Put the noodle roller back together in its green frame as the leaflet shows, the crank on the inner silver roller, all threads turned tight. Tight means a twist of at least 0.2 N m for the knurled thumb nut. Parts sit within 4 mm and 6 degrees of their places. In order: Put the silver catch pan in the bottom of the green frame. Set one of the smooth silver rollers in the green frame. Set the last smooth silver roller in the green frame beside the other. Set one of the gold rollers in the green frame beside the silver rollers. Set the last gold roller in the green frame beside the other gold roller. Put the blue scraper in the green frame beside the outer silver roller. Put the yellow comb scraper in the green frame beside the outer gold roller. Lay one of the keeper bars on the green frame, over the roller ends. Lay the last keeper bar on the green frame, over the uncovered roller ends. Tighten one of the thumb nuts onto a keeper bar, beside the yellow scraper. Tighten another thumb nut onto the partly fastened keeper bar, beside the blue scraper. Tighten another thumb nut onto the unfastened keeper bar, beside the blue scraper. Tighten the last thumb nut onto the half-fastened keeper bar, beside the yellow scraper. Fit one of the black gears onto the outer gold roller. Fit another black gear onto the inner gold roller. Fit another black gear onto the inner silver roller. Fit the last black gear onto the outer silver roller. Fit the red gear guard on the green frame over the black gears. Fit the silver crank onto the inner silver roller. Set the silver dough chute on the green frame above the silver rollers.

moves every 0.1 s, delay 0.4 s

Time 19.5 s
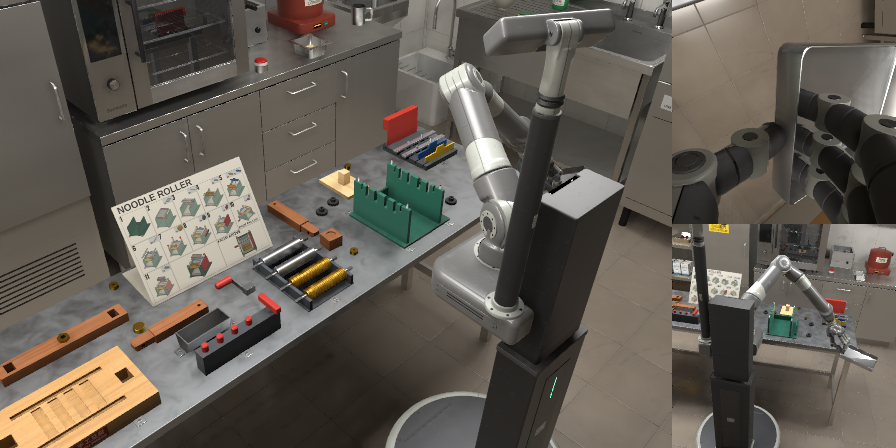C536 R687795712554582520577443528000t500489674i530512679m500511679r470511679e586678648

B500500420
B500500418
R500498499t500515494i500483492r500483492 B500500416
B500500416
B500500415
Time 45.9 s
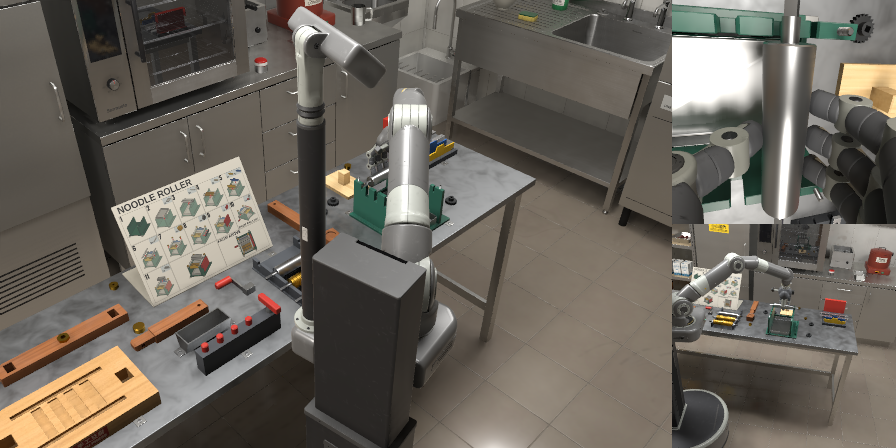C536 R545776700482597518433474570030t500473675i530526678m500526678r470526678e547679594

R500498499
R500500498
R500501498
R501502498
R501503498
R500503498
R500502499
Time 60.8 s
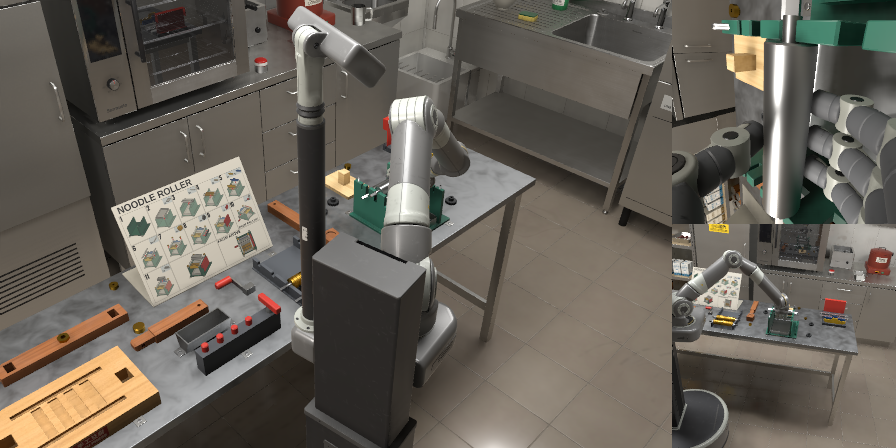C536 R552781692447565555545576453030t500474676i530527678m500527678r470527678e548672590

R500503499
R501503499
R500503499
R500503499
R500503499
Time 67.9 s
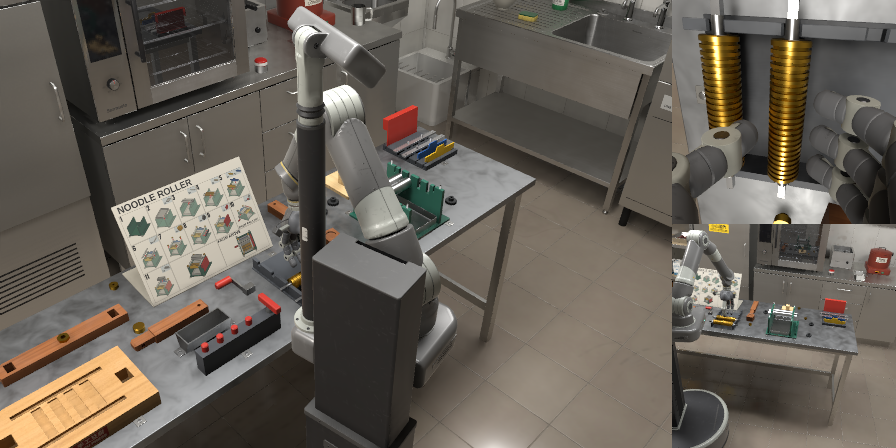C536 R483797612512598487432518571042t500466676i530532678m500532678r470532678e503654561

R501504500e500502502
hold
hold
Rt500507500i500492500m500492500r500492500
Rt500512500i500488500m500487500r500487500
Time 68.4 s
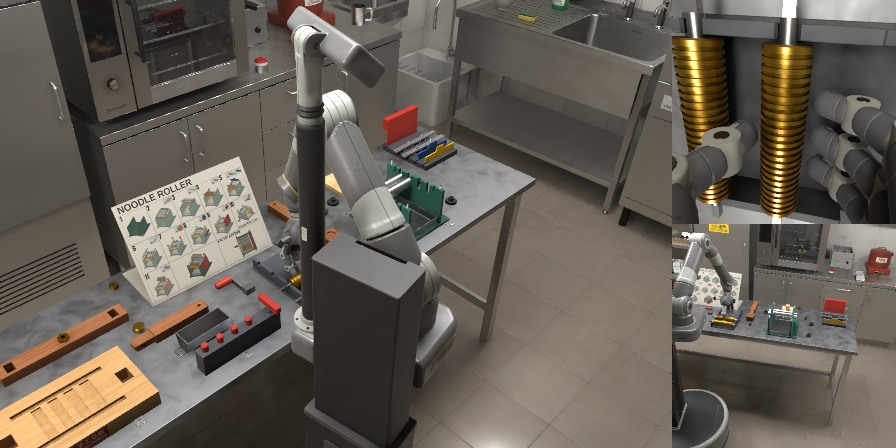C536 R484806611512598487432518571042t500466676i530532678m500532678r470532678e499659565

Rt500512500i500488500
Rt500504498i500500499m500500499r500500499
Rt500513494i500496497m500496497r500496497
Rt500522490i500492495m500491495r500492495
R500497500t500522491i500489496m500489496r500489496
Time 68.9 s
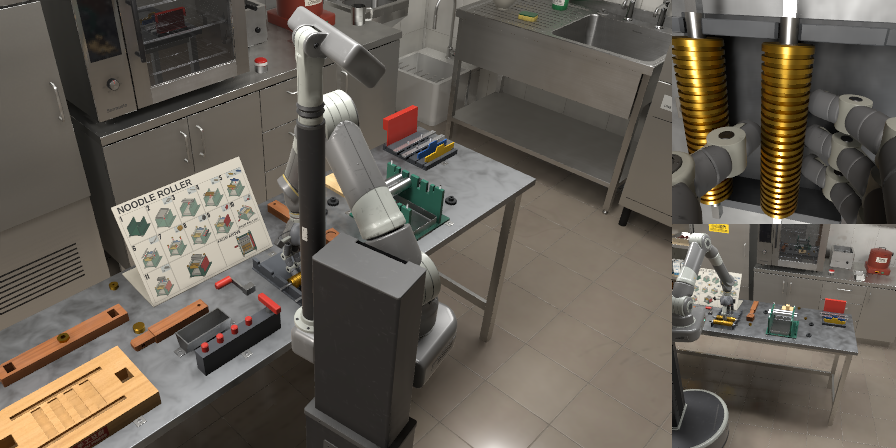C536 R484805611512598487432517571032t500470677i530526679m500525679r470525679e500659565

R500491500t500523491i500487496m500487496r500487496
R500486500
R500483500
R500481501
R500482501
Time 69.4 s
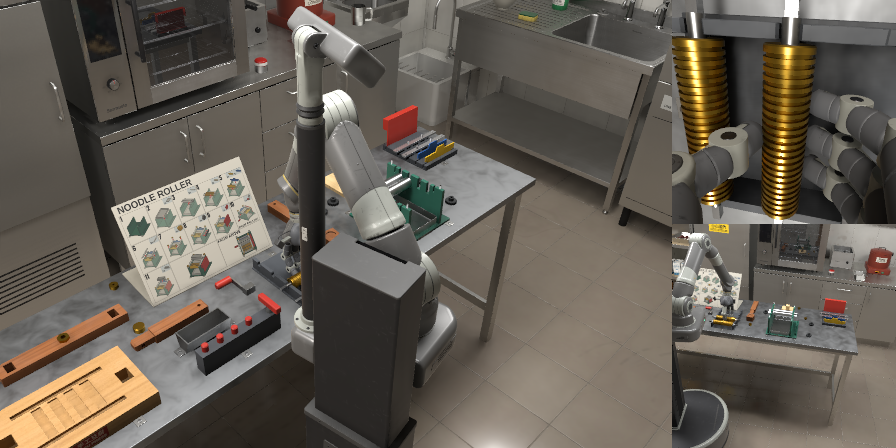C536 R484805611512598487432518571030t500473675i530526677m500526678r470526678e500659565

R500487500
R500493500
R500497500
hold
hold
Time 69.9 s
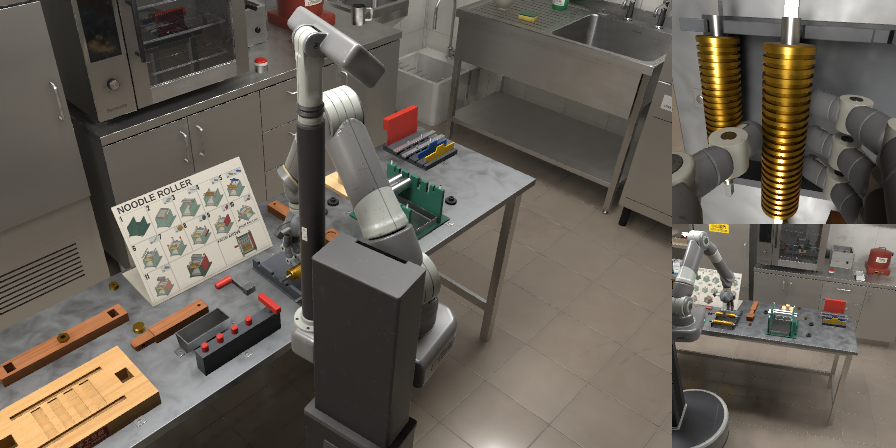C536 R484797611511599487432517571030t500473675i530526677m500526678r470526678e502655561

hold
R506494506503508500500
R514490512505516501500
R520487517506522503500
R524486520508526504500
R525484522508528505500
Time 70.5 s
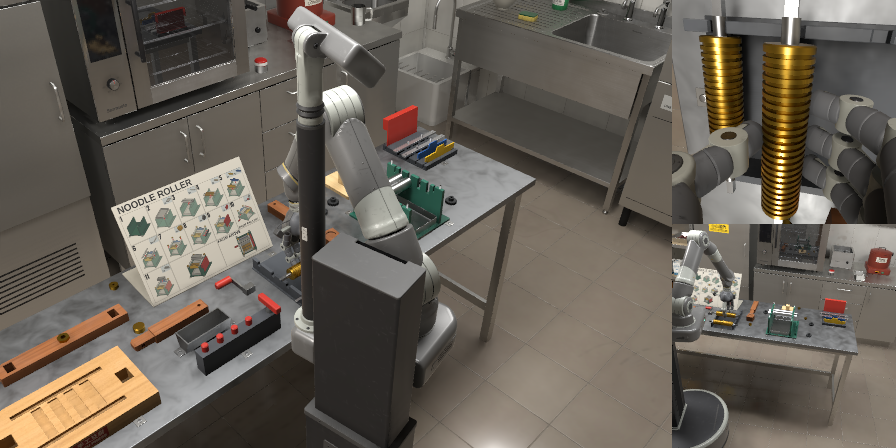C536 R484797611512598487432517571030t500473675i530526677m500526678r470526678e503654561

R526483523507530505500
R527483523507531506500
R527484524506530507500
R527483524506530508500
R527483523505530508500e512495498
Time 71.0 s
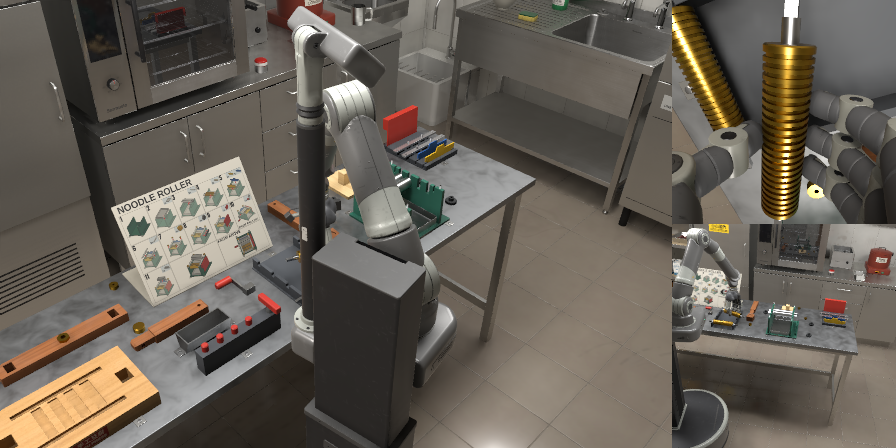C536 R494791621502600496467504594030t500473675i530526677m500526678r470526678e510649559

R527483523504531509500e511496499
R526483523503530510500e514497501
R527484523503529511500e516498502
R528484524502530512500e516499503
R527483523501530512500
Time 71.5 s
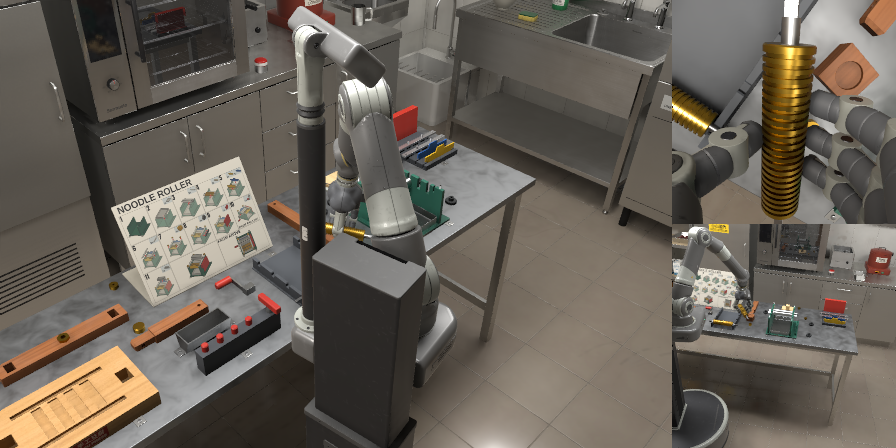C536 R509783635490599509526494596030t500472675i530526677m500526678r470526678e518646557

R527483523500529513500
R527484523500528514500
R527485523500528514500
R527484523499528515500
R526484523498527516500
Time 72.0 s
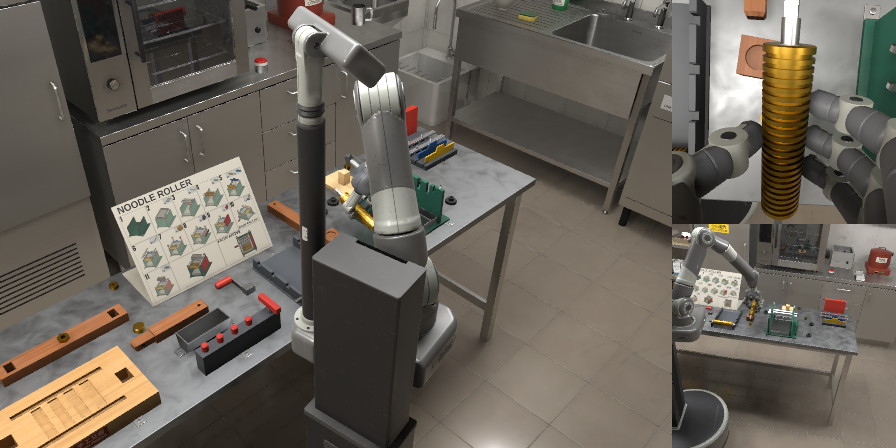C536 R523775648478595522575502566030t500473675i530526677m500526678r470526678e526645559

R527485523497526517500
R527488523496526518500
R527491523496526519500
R527497523496525519500
R527504523495524519500
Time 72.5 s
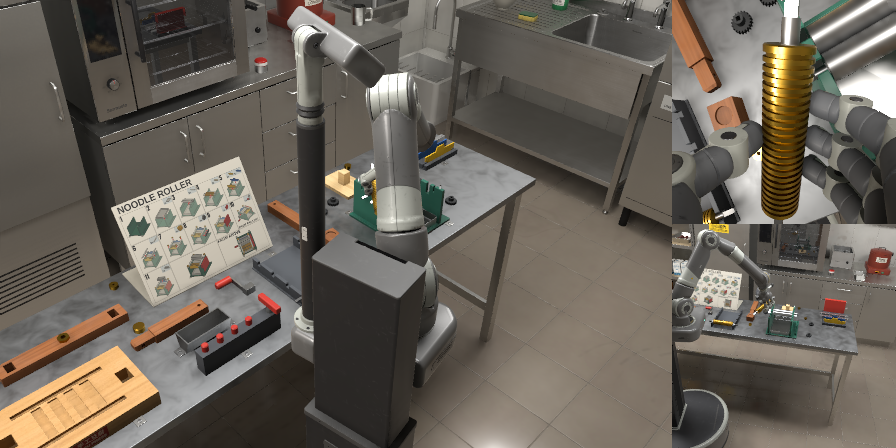C536 R537767662467588534594528518030t500473675i530526677m500526678r470526678e533647564

R525510522495523519500e514523525
R522516519495520517500
R518518515496516514500
R512516510498510510500
R507513505499506506500
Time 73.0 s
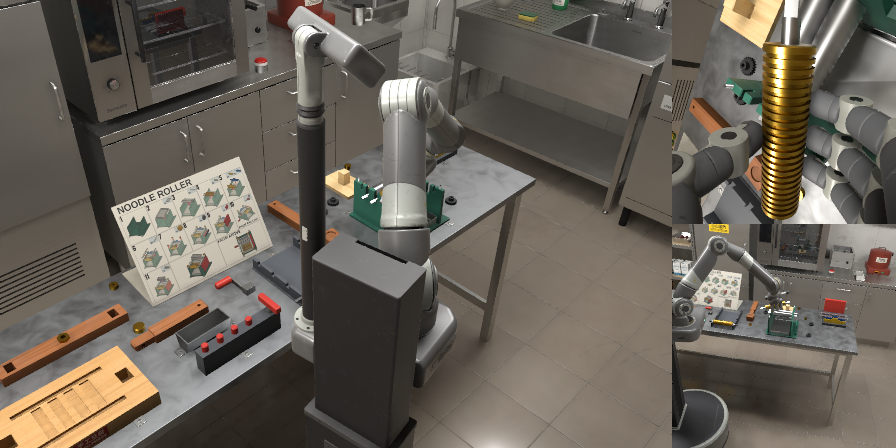C536 R551765676457578545576559471030t500473675i530526677m500526678r470526678e541655574

R502507501
R500501499
hold
hold
R500498499
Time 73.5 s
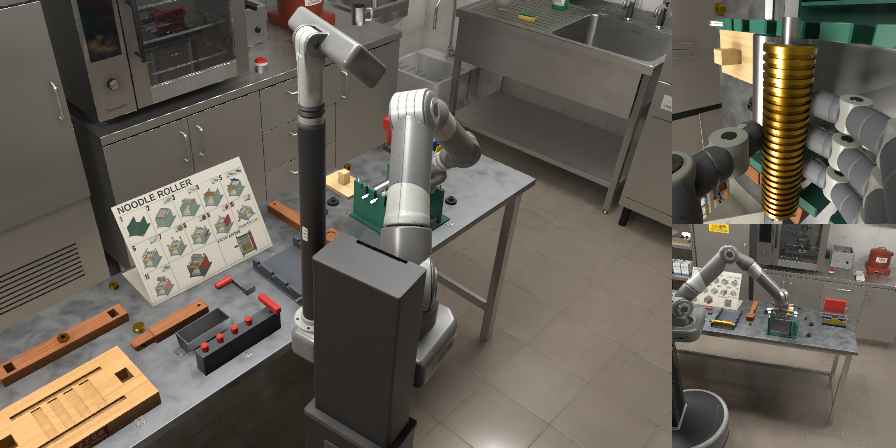C536 R560775684451571551549570449030t500473675i530526678m500526678r470526678e547666584

R500500499
R500502499
R500503500
R500503500
R500503499
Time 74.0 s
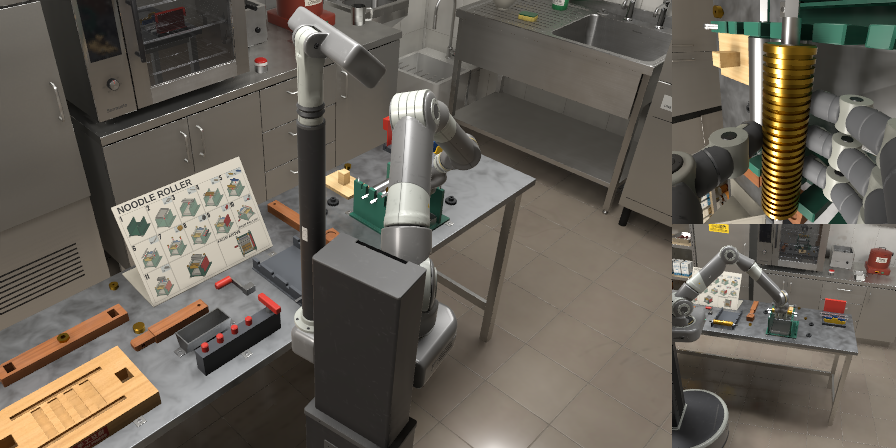C536 R560776684452571551549571449030t500473675i530526678m500526678r470526678e547666585

R501503499
R501503499
R501504499
R500504499
R500503499
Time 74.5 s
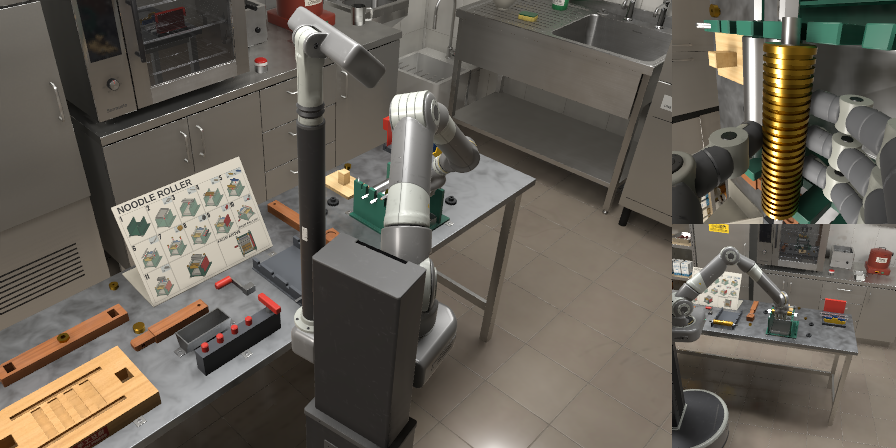C536 R559778684452571551549571449030t500473675i530526678m500526678r470526678e548667586

R500503499
R500503499
R500503499
R501503499
R501504499
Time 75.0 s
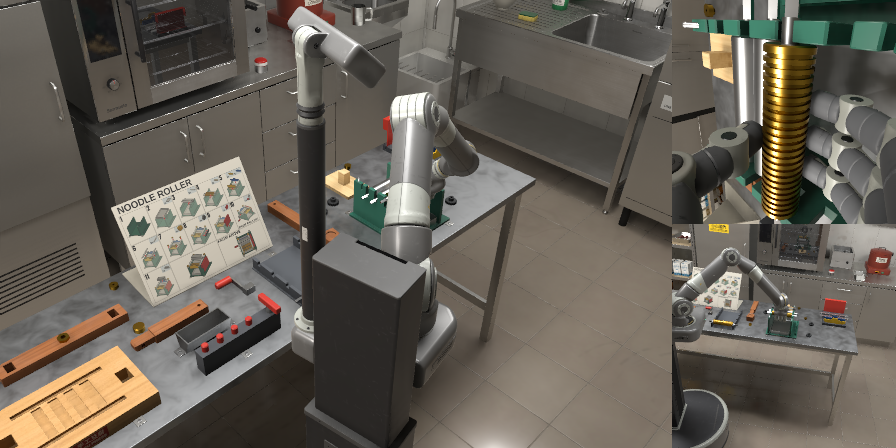C536 R560781684452571551549571449030t500473675i530526678m500526678r470526678e548669587

R500504499
R500504499
R500503499
R500502499
R501501499
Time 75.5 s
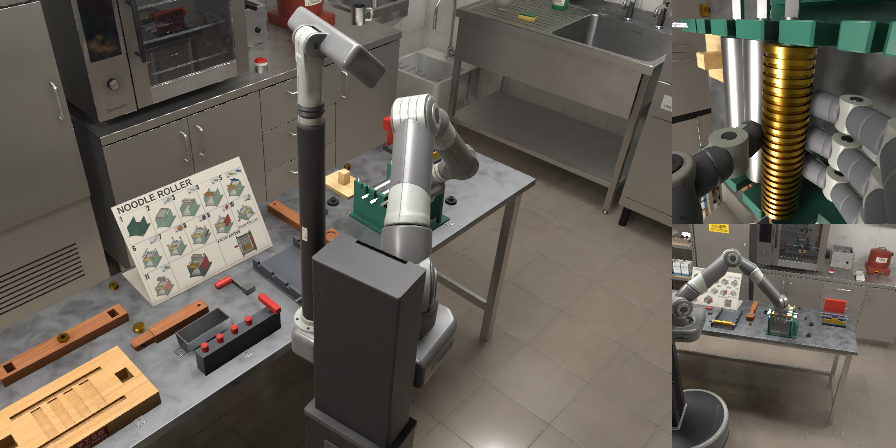C536 R560785684452571551549571449030t500473675i530526678m500526678r470526678e549671588

R501500499
hold
hold
R500499499t500517494i500490497m500490497r500490497
Rt500506498i500497499m500496499r500497499
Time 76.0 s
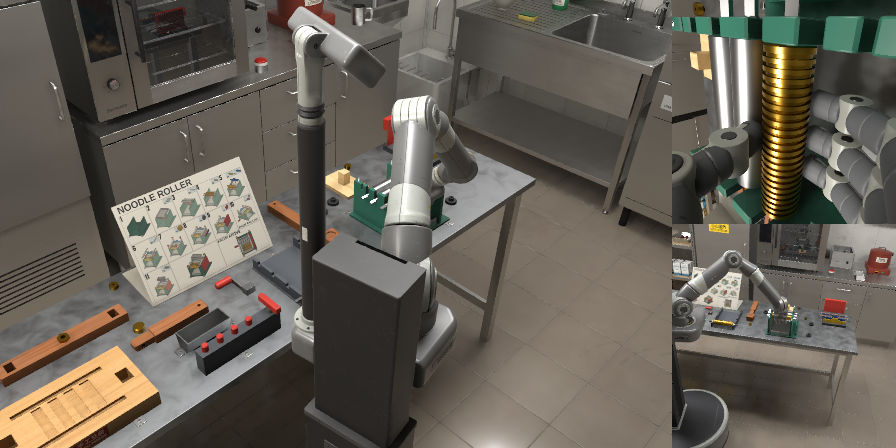C536 R560787684452571551549571449030t500473675i530526678m500526678r470526678e549672589

Rt500499500i500501500m500501500r500501500
Rt500498500i500502500m500502500r500502500
Rt500498500i500502500m500502500r500502500
hold
R500500499t500499500
R502496497
R505490494t500499500m500501500r500501500
R505482490501498498500
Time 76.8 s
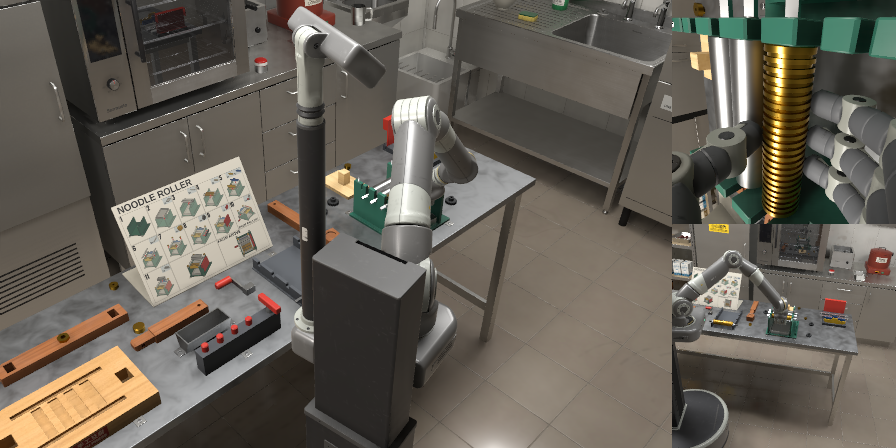C536 R560787684452571552549571449035t500470675i530529678m500529678r470529678e549672589

R502476487502496496500t500497500i500502500m500502500r500502500
R497470484503492493500
R491465482504488490500
R485463480505484486500r500501500e483470472
R481466477506481483500
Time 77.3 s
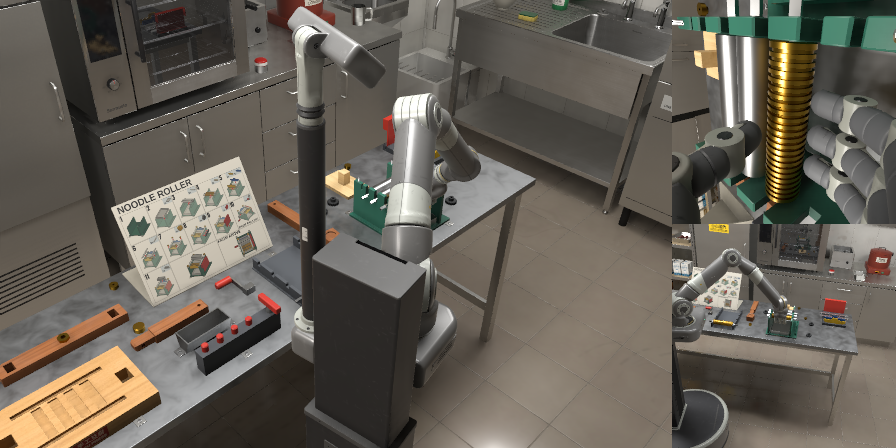C536 R561781681452571552551570451037t500469675i530529678m500530678r470530678e549666585

R478474475506478482500
R478483474506476482500
R477494473506475482500
R475503473506473481500
R475509472505473482500
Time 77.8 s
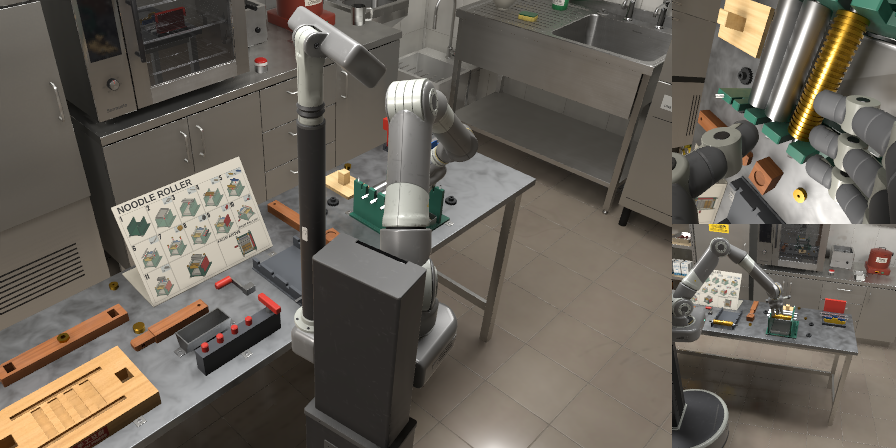C536 R555765671456576548574561472041t500467675i530531678m500531678r470531678e543653572

R476512472505473483500
R476514473504472483500
R475515473503472484500
R476515473503472485500
R476515472503472485500
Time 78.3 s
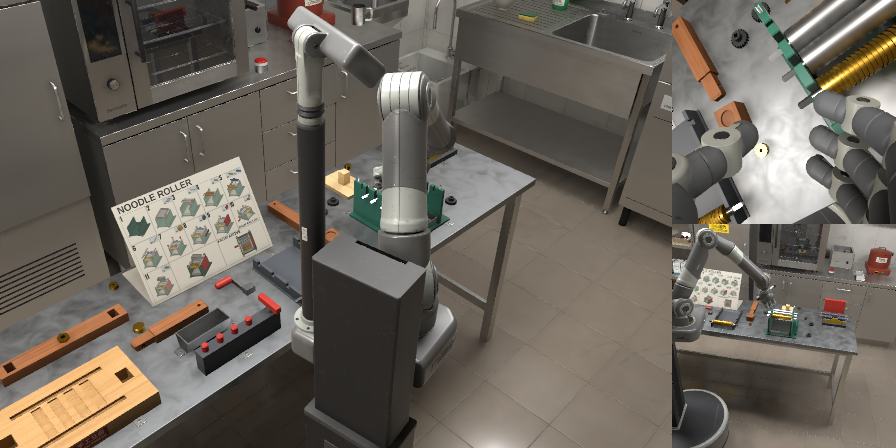C536 R543763656464585538593531519041t500467675i530531678m500531678r470531678e538643557

R476514472502472486500
R475514472501471486500
R475515473501470487500
R476515473500470488500
R477515472499470489500e486500496
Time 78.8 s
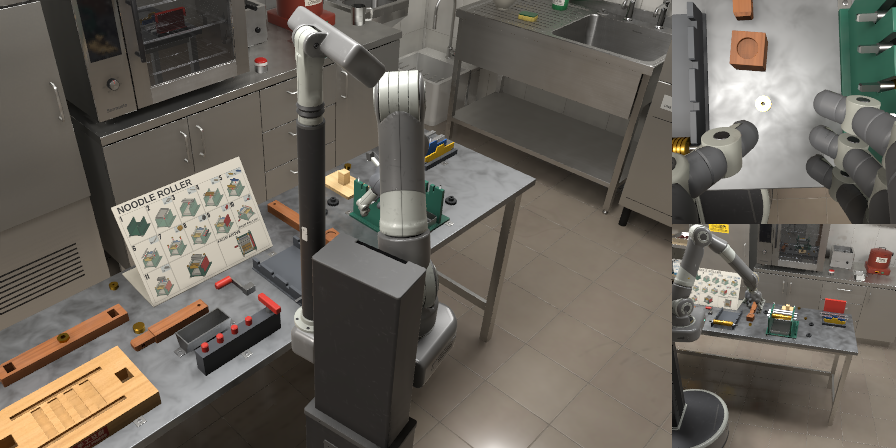C536 R530771640473592529574501567041t500467675i530531678m500531678r470531678e534639550

R476515472499470489500
R475515473499470490500
R476515472498470490500
R477515473497470491500
R476515473497469492500
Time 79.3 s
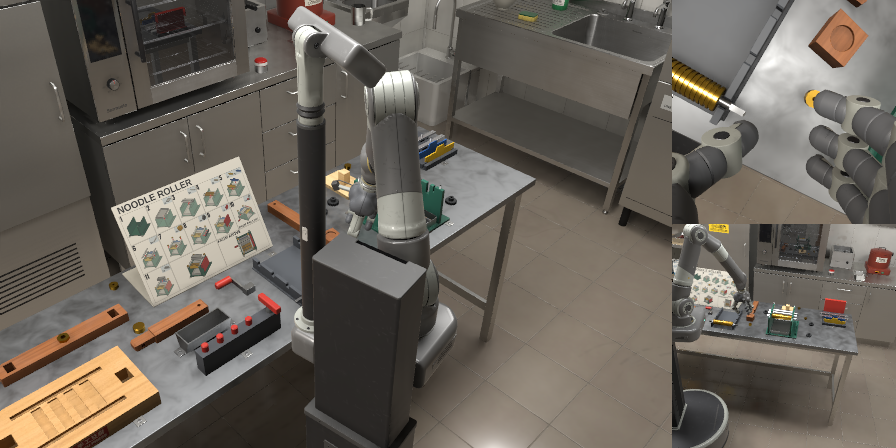C536 R517779625483597518524487596041t500467675i530531678m500531678r470531678e529638546

R477514474496470493500
R478513475496473494500
R481511479496477495500
R485509483497482496500
R492505491498490498500
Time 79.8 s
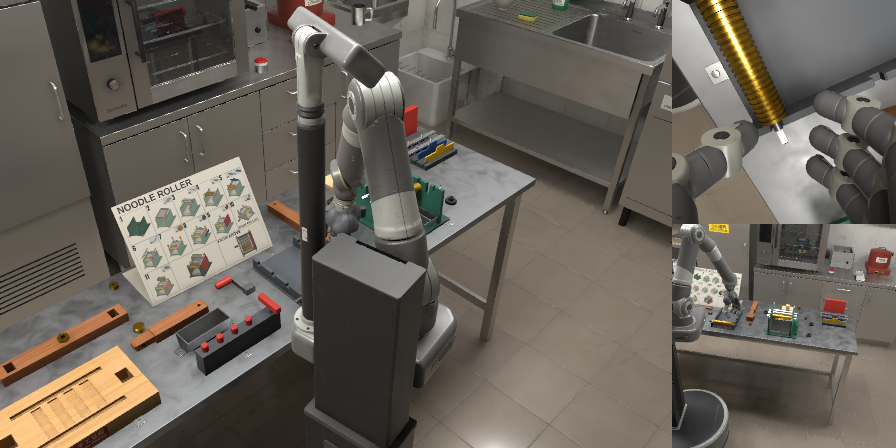C536 R504788609493599508464490593041t500467675i530531678m500531678r470531678e522640546

hold
hold
hold
R500500500500500500500
R500505500
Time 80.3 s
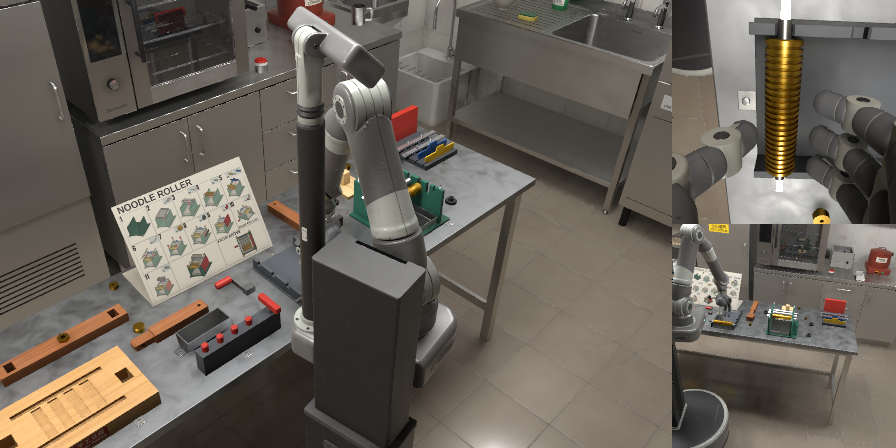C536 R495793599501600500431500573041t500467675i530531678m500531678r470531678e516642548

R501514499
R501521499
R500523500
R500520500500499501500
R501514499
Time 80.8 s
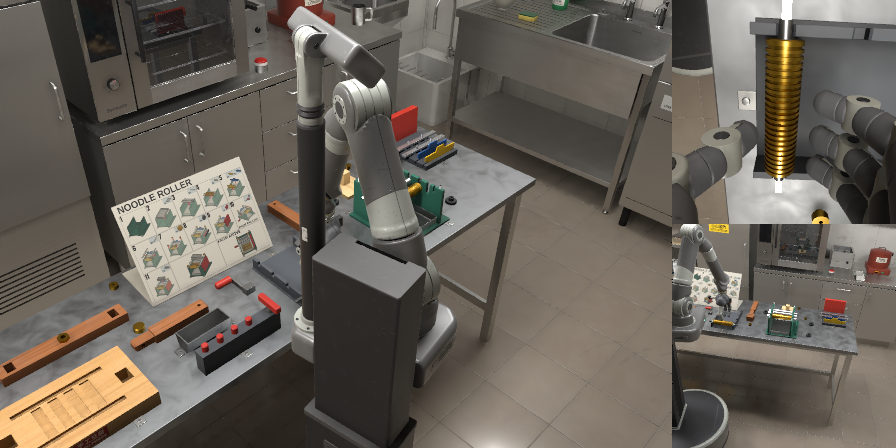C536 R495794599500600500431500573041t500467675i530531678m500531678r470531678e515642549

R501508499
hold
hold
hold
Rt500507500i500492500m500491500r500491500
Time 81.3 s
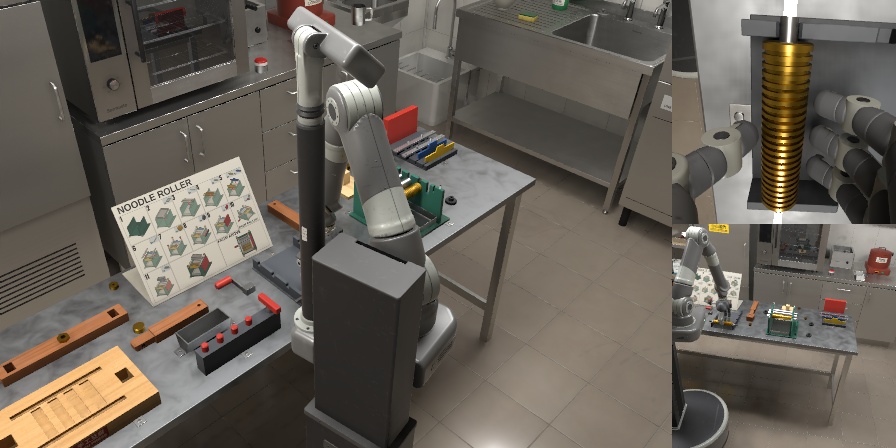C536 R496805599500600500431500572041t500467675i530531678m500531678r470531678e512647557

Rt500511500i500489500m500488500r500488500
Rt500511501i500488500m500489500r500488500
R500500500t500499500i500501500m500499499r500499499
Rt500508496i500497498m500496497r500496497
Rt500518492i500493496m500491496r500492496
Rt500524490i500488496m500487496r500488496
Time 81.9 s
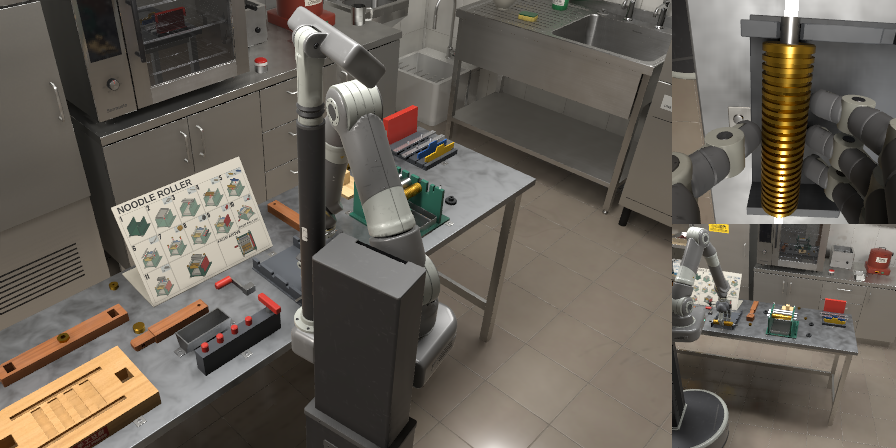C536 R496805599500600500431500572032t500471676i530526678m500526679r470526678e512648557

hold
R500496500m500487496r500487496
R500491500t500522492
R500486500
R500484500e501492486
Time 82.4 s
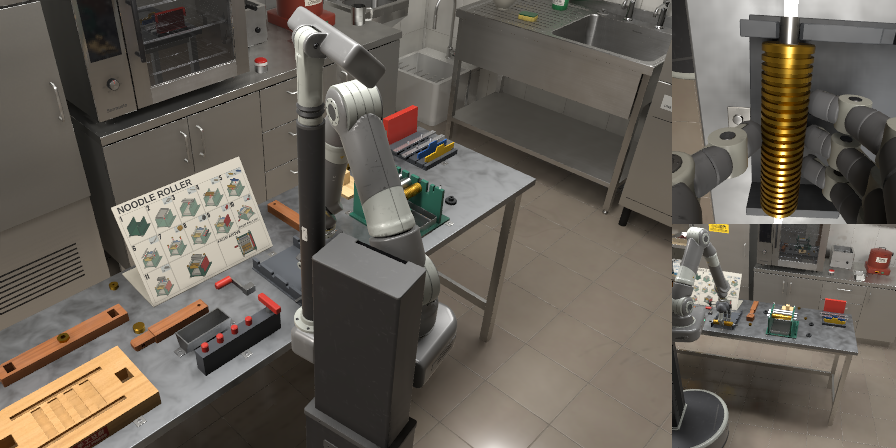C536 R496805599500600500431500572030t500472675i530525678m500525678r470525678e512648558

R500482500e501492486
R500482500e505492487
R501487500
R501494500
hold
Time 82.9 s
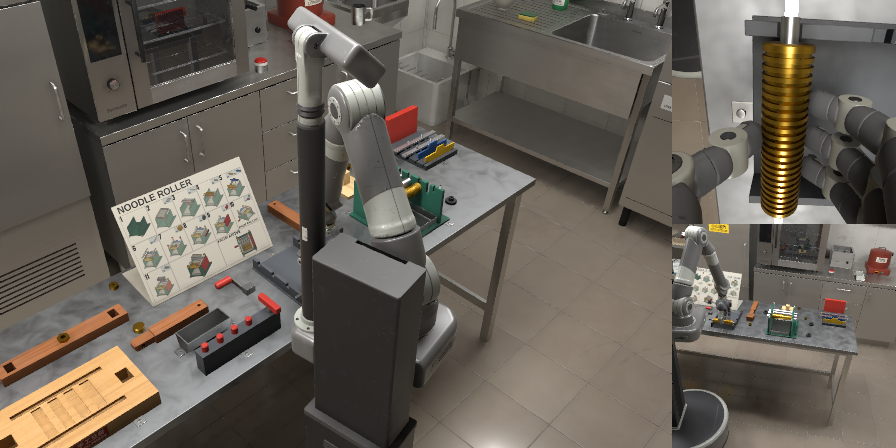C536 R496801599500600500431500572029t500472675i530525678m500525678r470525678e513646554

hold
hold
hold
hold
hold
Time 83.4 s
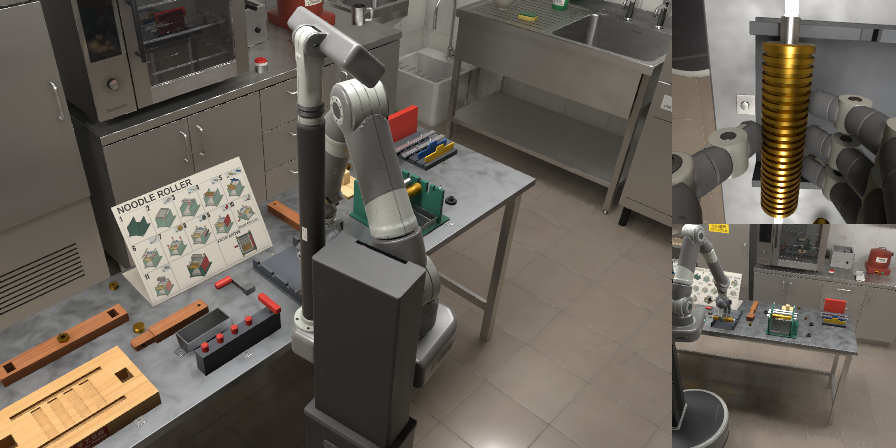C536 R496797599500600500431500572029t500472675i530525678m500525678r470525678e514643550

hold
R507494506502508502500
R513489513504516504500
R519485519504522506500
R522483521504526507500
R524482524505528509500
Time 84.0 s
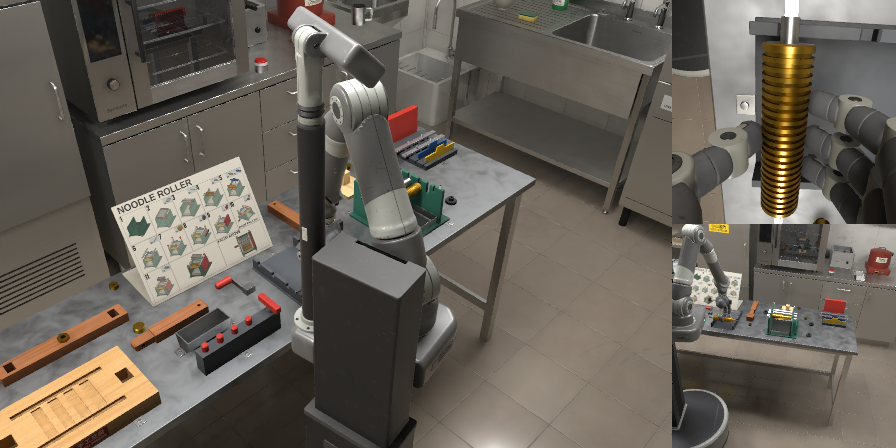C536 R496797599499600500432499573029t500472675i530525678m500525678r470525678e514643550

R525482524505530510500
R526481525503530511500
R525481525503529512500
R525481526502529513500
R526482525501529513500
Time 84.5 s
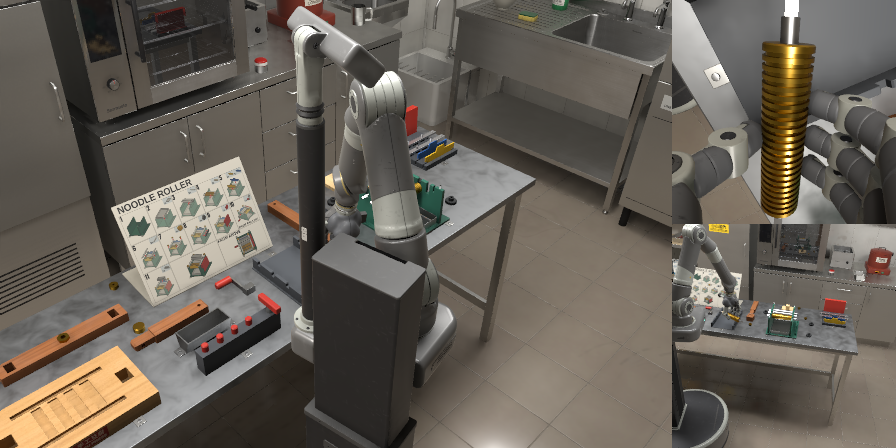C536 R507789611488599511474486595029t500472675i530525678m500525678r470525678e524640548

R526482525501529514500
R525482525500529515500
R525481525499528516500
R525482525498527517500
R525482525498526518500
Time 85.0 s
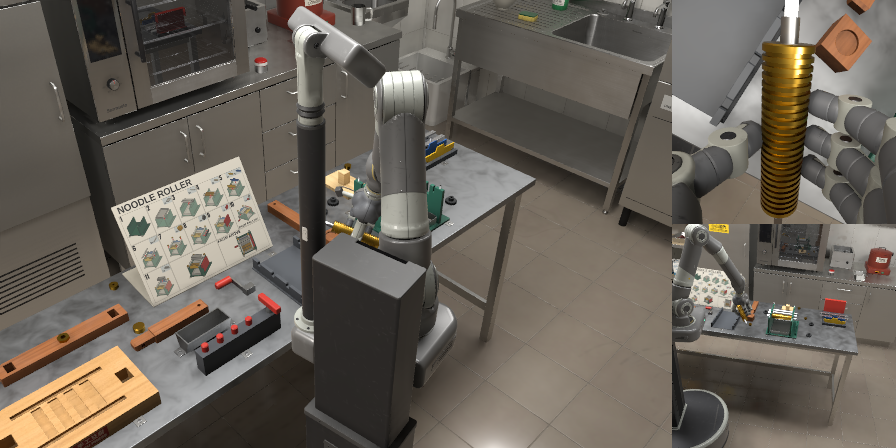C536 R520780626476594525533484593029t500472675i530525678m500525678r470525678e535638546

R526482525497526518500
R526482525496526519500e507505511
R525482525496525520500e507506512
R524483525495524520500e510507513
R525483525494524521500
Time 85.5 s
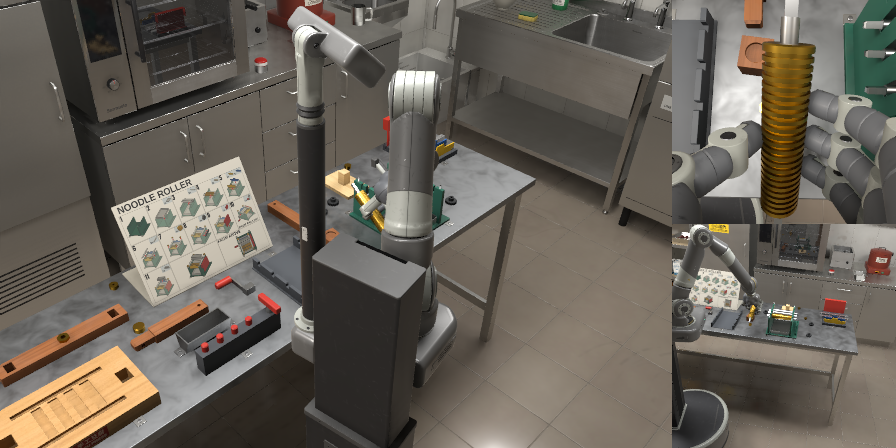C536 R533771640463585538577506563029t500472675i530525678m500525678r470525678e542639549

R525485524494523522500
R525488524493522522500
R525494525493521523500
R525501525492520524500
R525511525492519524500
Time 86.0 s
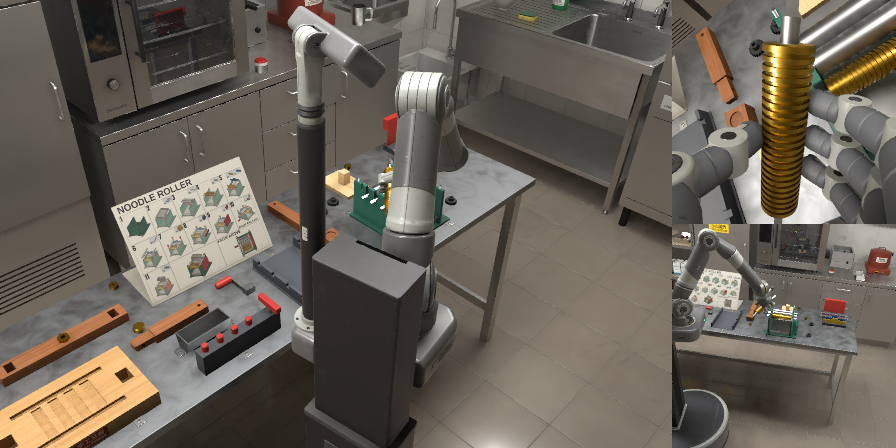C536 R547762655453573549588544519029t500473675i530525678m500525678r470525678e547642556

R524519524492518523500
R521525520493515521500
R517526516494511517500
R511523510496508511500t500521492i500487496m500486496r500487496
R506517506498505507500
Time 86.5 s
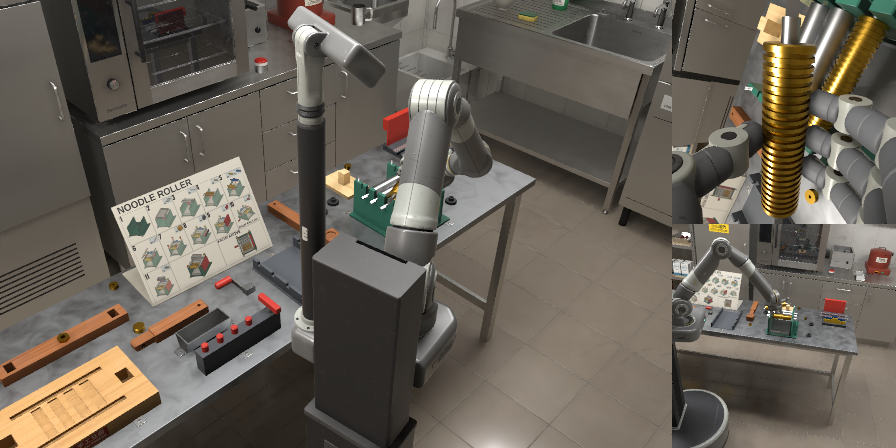C536 R560763669444559558560578479029t500473675i530526678m500525678r470525678e556652569

R502509502
hold
hold
hold
hold
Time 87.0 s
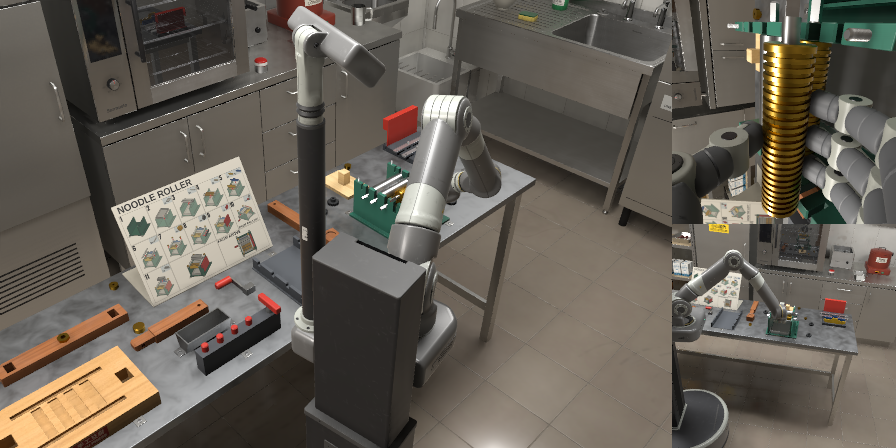C536 R567776677440550562535587464029t500473675i530526678m500526678r470526678e566668582

hold
R500499499
R500500499
R500502499
R500503499
R500503499
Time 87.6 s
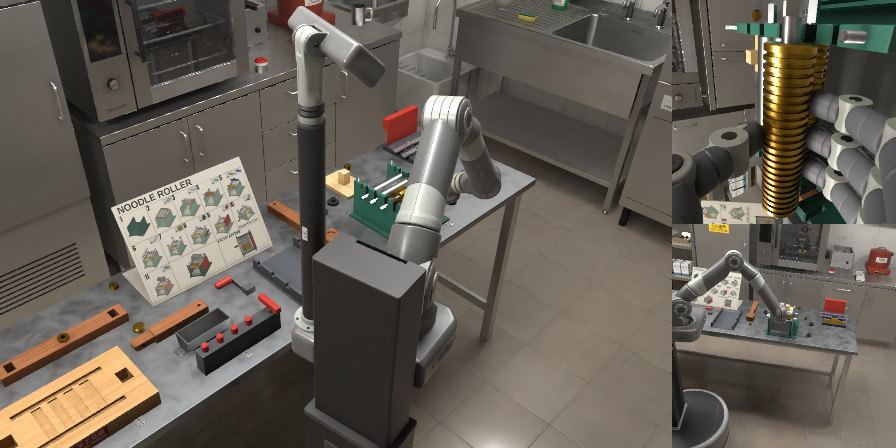C536 R567776677440550563535586464029t500473675i530526678m500526678r470526678e566668582

R500503499
R500503499
R500503499
R500503499
R500503499500501500500
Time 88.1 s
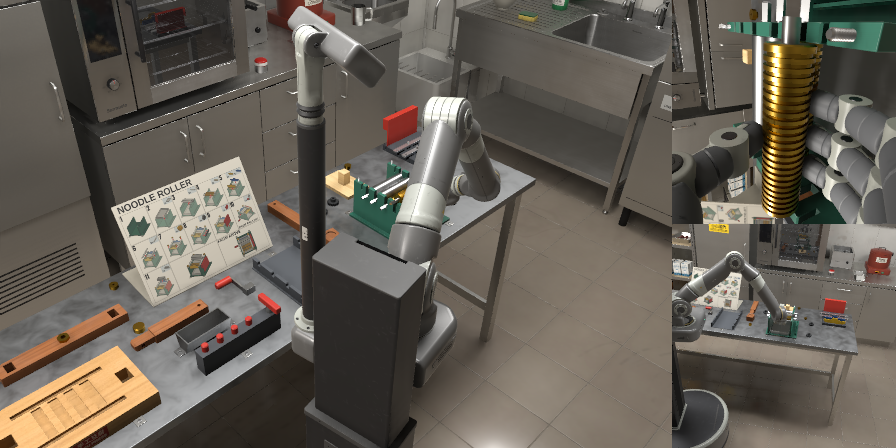C536 R567778677440550563535586464029t500473675i530526678m500526678r470526678e566669583

R500503499
R500504499
R501504499
R501503499
R500502499
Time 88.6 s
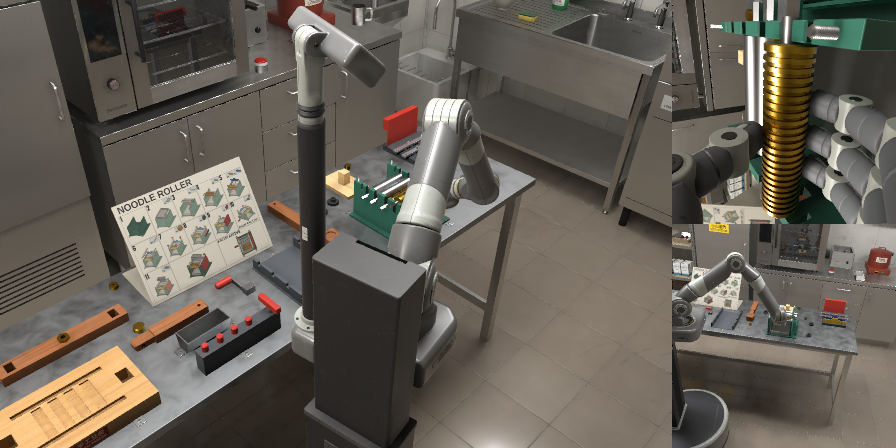C536 R566781677441550563535586464029t500473675i530526678m500526678r470526678e567670584

R500503499
R501504499
R501504499
R500503499
R500503499
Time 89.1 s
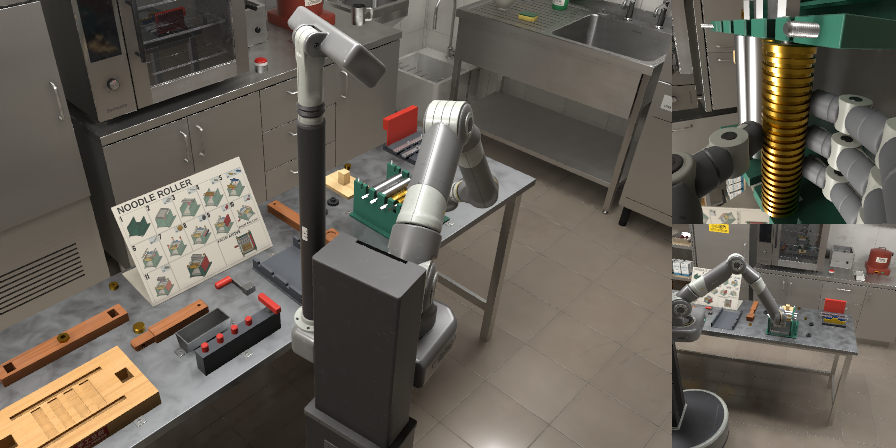C536 R566784677441550563535586464029t500473675i530526678m500526678r470526678e568672585

R501503499
R501502499
R500501499
hold
hold
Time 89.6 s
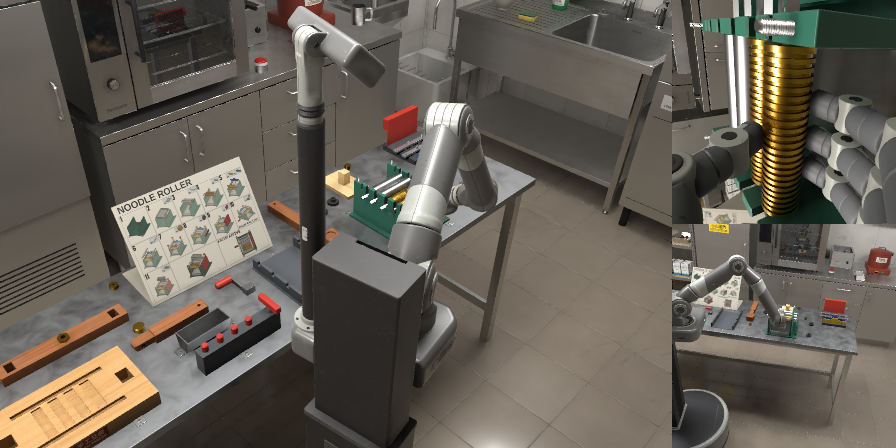C536 R566787677441550563535586464029t500473675i530526678m500526678r470526678e568674586

R500500500t500510497i500493498m500493498r500493498
Rt500501500i500499500m500500501r500499500
Rt500499500i500502500m500502500r500502500
Rt500498500i500503500m500503500r500503500
Rt500498500
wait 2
Ri500501500m500501500r500501500
R502498498t500499500
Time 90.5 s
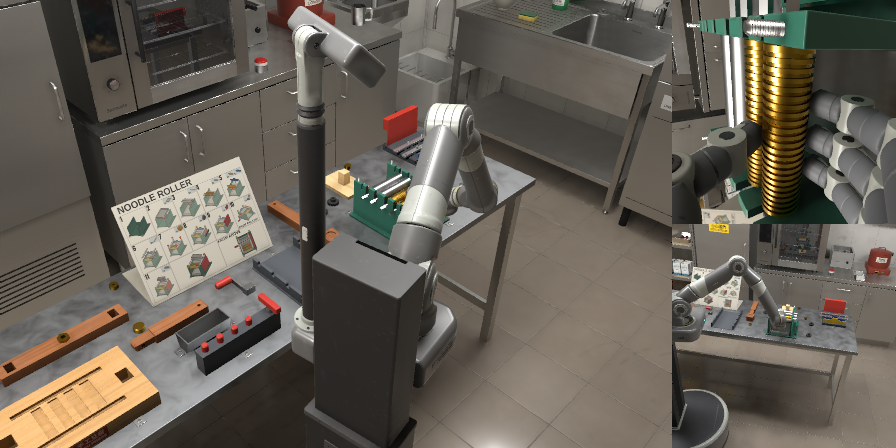C536 R566788677441550563535587464034t500471675i530528678m500528679r470528678e569675587

R505495495e499497498
R506490492t500498501
R506485490
R504478488
R502473487
R498469486
